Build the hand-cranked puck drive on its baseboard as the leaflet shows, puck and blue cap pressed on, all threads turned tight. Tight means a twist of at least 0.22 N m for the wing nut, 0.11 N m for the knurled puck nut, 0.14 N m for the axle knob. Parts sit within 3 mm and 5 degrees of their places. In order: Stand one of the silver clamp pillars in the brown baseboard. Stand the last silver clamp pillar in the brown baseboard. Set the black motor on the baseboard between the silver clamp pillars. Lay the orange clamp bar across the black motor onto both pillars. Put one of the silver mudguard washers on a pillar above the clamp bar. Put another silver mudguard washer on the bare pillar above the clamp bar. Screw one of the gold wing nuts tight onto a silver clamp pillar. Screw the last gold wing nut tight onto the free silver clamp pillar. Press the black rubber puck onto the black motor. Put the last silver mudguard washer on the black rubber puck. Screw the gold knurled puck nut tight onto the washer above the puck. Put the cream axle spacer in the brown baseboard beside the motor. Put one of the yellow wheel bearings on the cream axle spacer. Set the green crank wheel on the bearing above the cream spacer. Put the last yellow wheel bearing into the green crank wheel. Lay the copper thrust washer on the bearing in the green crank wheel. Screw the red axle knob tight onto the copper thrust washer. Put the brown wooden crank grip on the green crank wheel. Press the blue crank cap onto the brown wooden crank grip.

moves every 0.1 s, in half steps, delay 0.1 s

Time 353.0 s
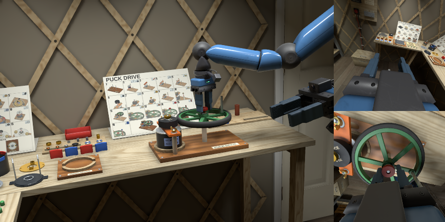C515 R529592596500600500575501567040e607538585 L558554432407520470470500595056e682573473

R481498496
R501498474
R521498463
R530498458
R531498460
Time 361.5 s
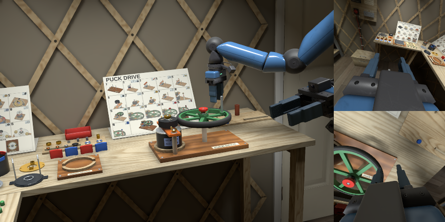C515 R549593629500600499560501580040e622550599 L558554433407520470470500595056e682573473

R530556551502486501500
R518552533500490500500
R510540514
R502520504
hold
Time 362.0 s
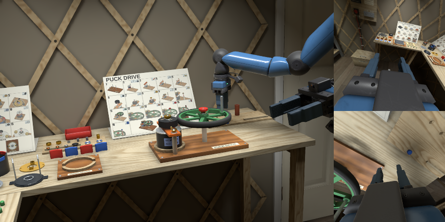C515 R555606639500600499552501586040e626552602 L558554433407520470470500595056e682573473

hold
hold
R501500498
B498495500
B496487500
B493478500
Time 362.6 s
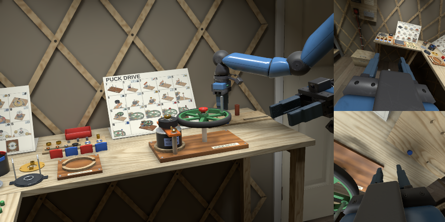C515 R555606639500600500552500585040e627552604 L558554433407520470470500595056e683573475

B491471500
B488464500
B487459500
B486455500
B486455501
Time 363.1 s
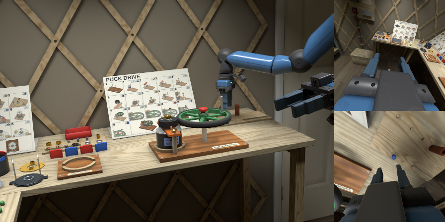C515 R564606658500600500552501585040e636552624 L567554452407520470470500595056e692573494

B485456501
B486458500
B488461500
B490467500
B491474500
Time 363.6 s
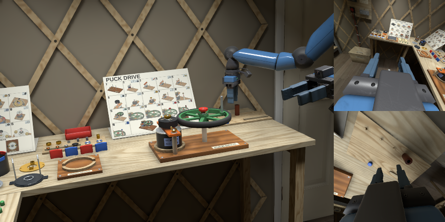C515 R574606680499600499552501586040e646552645 L577553474407520470469500595056e702573516

B494482500
B497490500
hold
hold
hold
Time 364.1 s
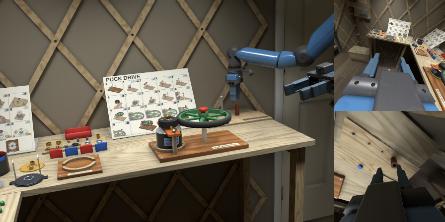C515 R577606686500600499552501585040e648552650 L580553481407520470469500595056e705573520

hold
hold
hold
R509510509500498500500
R514518515500496500500
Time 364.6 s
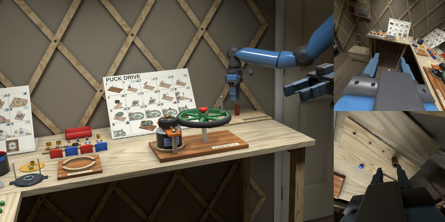C515 R577606686500600500552501586040e649553650 L580553481407520470470500595056e705573520

R516522516500494500500
R514520515
R509512509
hold
hold
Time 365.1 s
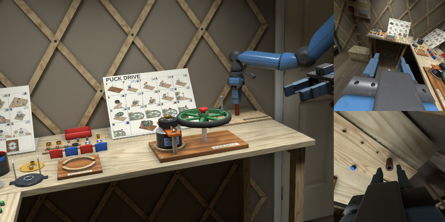C515 R580611690500600499549501587040e650553651 L580554480407520470470500595056e705573520

hold
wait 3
R498498499
hold
hold
hold
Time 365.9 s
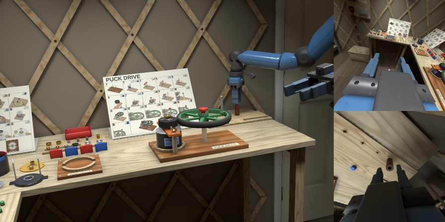C515 R580611690500600499549501587040e650553651 L580554480407520470470500595056e705573520

R500502500
R502506501
R502506501
R502508501501498498500
R500508500
R500508500
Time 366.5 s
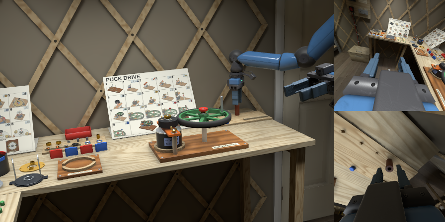C515 R580613690500600500548500588040e650553651 L580554480407520470470500595056e705573520

R500508500
R500508500
R501510498
R500510500
R500508500
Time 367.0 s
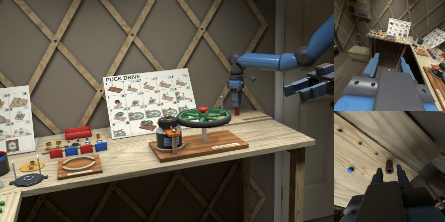C515 R580615690500600500548500588040e650553651 L580554480407520470470500595056e705573520

R500508500
R500510500
R500510500
R500508500
R500508500
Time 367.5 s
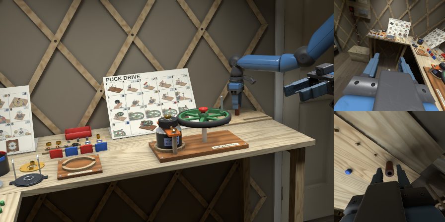C515 R580618690500600500548500588040e650553651 L580554480407520470470500595056e705573520

R500508500
R500508500
R500506500
hold
hold
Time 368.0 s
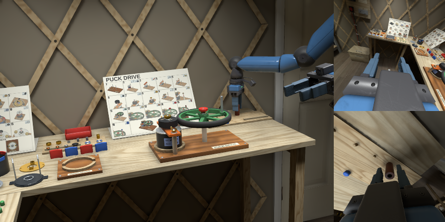C515 R580620690500600500548500588040e650553651 L580554480407520470470500595056e705573520

hold
R501500498500500500460
hold
hold
hold
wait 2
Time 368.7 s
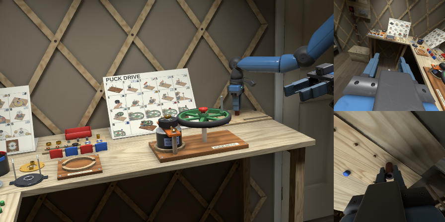C515 R580620690500600500548500588023e650553651 L580554480407520470470500595056e705573520

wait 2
R500478500
R500456497
R494446481
R487446459
R479448436500498500500
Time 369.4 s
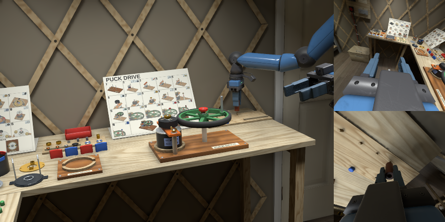C515 R580613688500600500548500588023e650554650 L580554481407520470470500595056e705573520

R473450417500496500500
R469450409500496500500
R467452408500496500500
R469456409500496500500
R469458409498496499500
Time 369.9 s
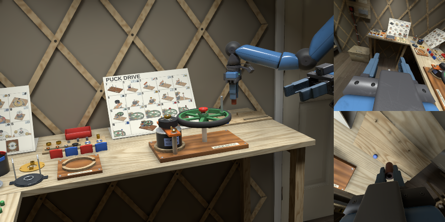C515 R571597664500600501545499589023e646554639 L580554480407520470469500595056e705573520

R468456406497496500500
R468456406499496502500
R468458406500496500500
R468460406500496500500
R468458406500496500500
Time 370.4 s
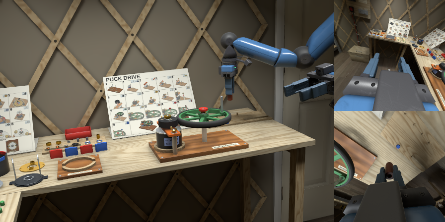C515 R562586638500600501542500591023e638549628 L580554480407520470469500595056e705573520

R468458406498496499500
R468458406498496499500
R470458408499496502500
R470460410499496502500
R472464419500496500500
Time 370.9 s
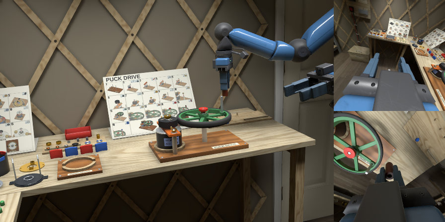C515 R554576614500600500539500592023e631541618 L580554480407520470469500595056e705573520

R478472441
R488482462
R494490481
R497494490499498502500
hold
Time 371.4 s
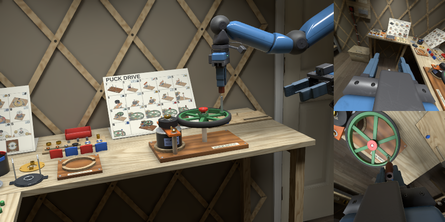C515 R549569600500600501537500593023e625532611 L580554480407520470470500595056e705573520

hold
R500500500
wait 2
R500502500
R502506501
R502508501498502499500
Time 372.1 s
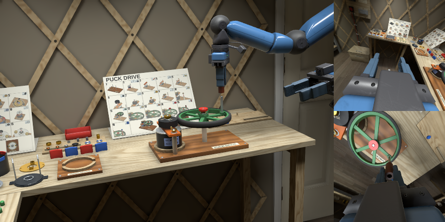C515 R549569599499600500536500593023e626532611 L580554480407520470470500595056e705573520

R500508500
R500510500
R500510500
R500510500
R500508500
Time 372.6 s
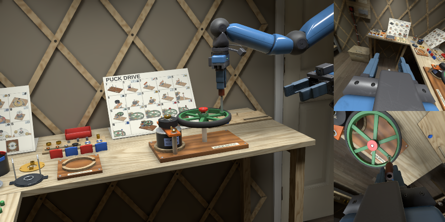C515 R549572599500600499537500593023e626533611 L580554480407520470470500595056e705573520

R503510500
R502508501
R500504500
hold
hold
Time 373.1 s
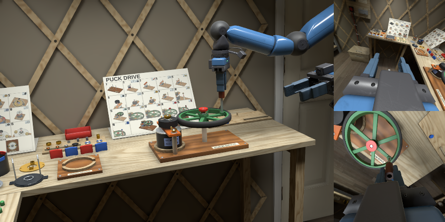C515 R549574599500600499537500593023e626534611 L580554480407520470470500595056e705573520

R500518500
R500540500
R502554501
R500556500
R500546500
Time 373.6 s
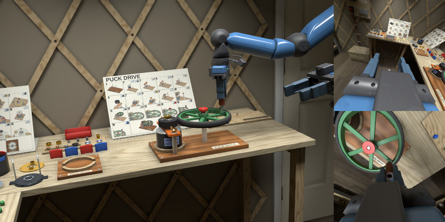C515 R549585599500600500537500593023e628536611 L580554480407520470470500595056e705573520

R500528500
R501512498
hold
hold
hold
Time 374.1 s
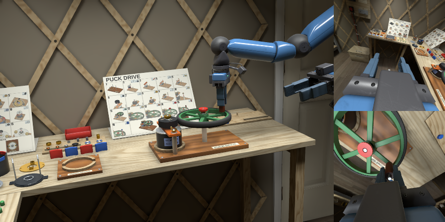C515 R549589599500600500537500593023e628536611 L580554480407520470470500595056e705573520

R502500501501500498513
hold
R500500500500500500500
hold
hold
hold
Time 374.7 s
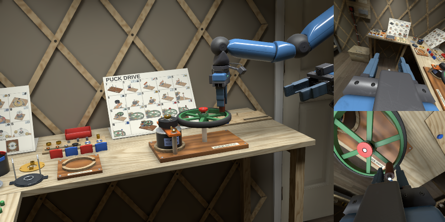C515 R549589599500600500537500593036e628536611 L580554480407520470470500595056e705573520

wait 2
R500478500
R500456500500500500497
R500436503
R503430510
R508450527
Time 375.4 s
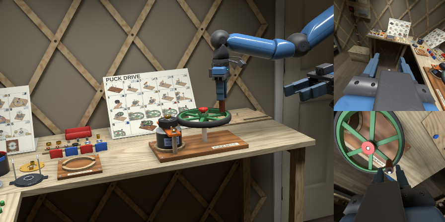C515 R549578600500600500537500593036e627534611 L580554480407520470470500595056e705573520

R511482547
R514516566
R516542578
R519558580
R519564577
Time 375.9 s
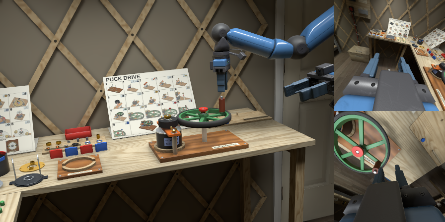C515 R552579613500600500537500593033e629539618 L580554480407520470470500595056e705573520

R517570576
R517570573
R517570573
R517570573
R517572573
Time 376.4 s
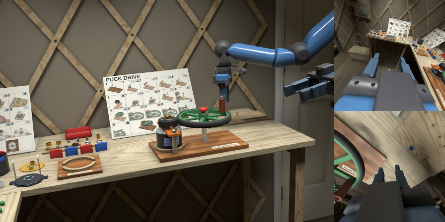C515 R557597634501600500537500593033e636547628 L580554480407520470470500595056e705573520

R515570572
R516568568
R515562562
R511544547
R505528528
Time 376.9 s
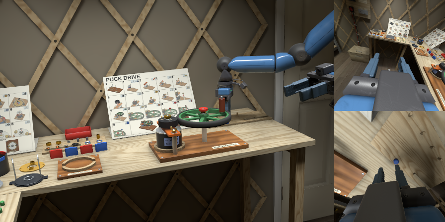C515 R562618655501600500537500593033e638548637 L580554481407520470470500595056e705573520

R502514514
R503506507
hold
R500500500
hold
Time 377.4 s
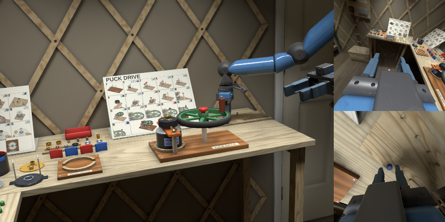C515 R562621658500600500537500593033e638547638 L580554480407520470470500595056e705573520

hold
R500502500
R500504500
R501506498
R501508498
R500508500
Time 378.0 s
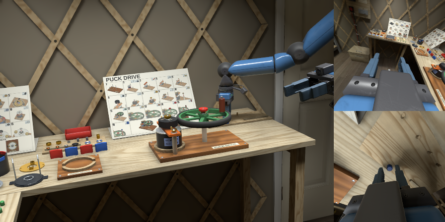C515 R563623658500600500537500593033e638547638 L580554480407520470470500595056e705573520

R499506502
R500508500
R503510500
R500508500
R500508500
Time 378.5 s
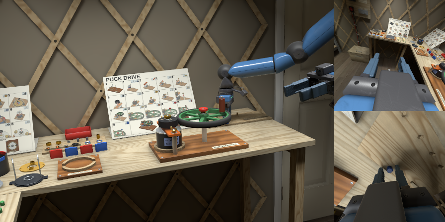C515 R562625658500600500537500593033e637546639 L580554480407520470470500595056e705573520

R500508500
R500508500
R500504500
hold
hold
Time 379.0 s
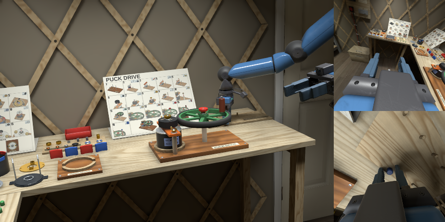C515 R562627658500600500537500593033e636545639 L580554480407520470470500595056e705573520

R501500498500500503467
hold
R502500501500500500500
hold
R500500500
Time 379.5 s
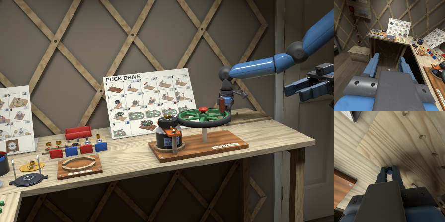C515 R562627658499600500537500593017e637546639 L580554480407520470470500595056e705573520

hold
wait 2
R502478501
R501454498
R499430494
R498412489
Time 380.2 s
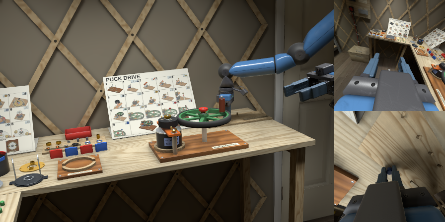C515 R562622658499600500537500593016e639548638 L580554481407520470470500595056e705573520

R496402478
R493402465
R489410450
R485418438
R482430426
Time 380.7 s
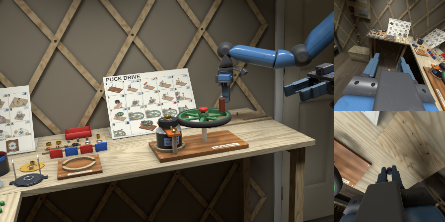C515 R560595648499600500537500593016e638548633 L580554481407520470470500595056e705573520

R480444415
R480456407
R478466403
R478472403
R479474402
